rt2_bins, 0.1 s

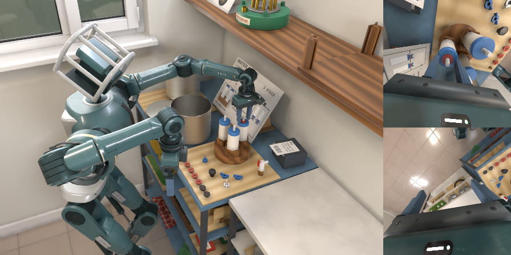R 347 -333 350, 0 0 -100, 0 100 0, 110. L 604 224 197, -1 1 -100, -88 -48 0, 38. Base. Camera 452 -1111 1108, -5 81 -59, 100 6 0

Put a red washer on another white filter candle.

0 128 128 128 128 128 128 0 120 126 139 128 128 128 167 128 128 128
